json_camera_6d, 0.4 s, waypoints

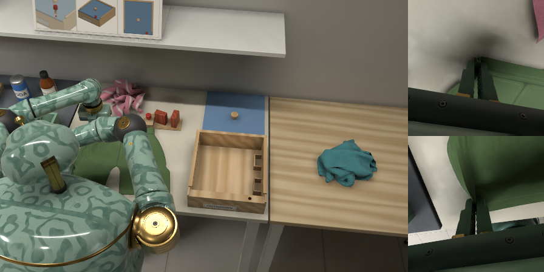R -487 170 1411, -1 64 77, 100 3 -1, 4. L -403 -24 1576, -2 64 77, 100 4 0, 7. Base. Camera 1213, 2 -64 -77
{"right": {"position": [-0.487, 0.170, 1.411], "rotation": [0.029, -0.770, 0.637, 1.000, 0.028, -0.012], "gripper": 0.004}, "left": {"position": [-0.403, -0.024, 1.576], "rotation": [0.030, -0.765, 0.643, 0.999, 0.036, -0.003], "gripper": 0.007}, "base": [0.000, 0.000, 0.000]}

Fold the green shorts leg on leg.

{"right": {"position": [-0.482, 0.150, 1.388], "rotation": [0.030, -0.768, 0.639, 0.999, 0.030, -0.011], "gripper": 0.006}, "left": {"position": [-0.401, -0.033, 1.565], "rotation": [0.030, -0.769, 0.639, 0.999, 0.041, 0.003], "gripper": 0.006}, "base": [0.000, 0.000, -0.001]}
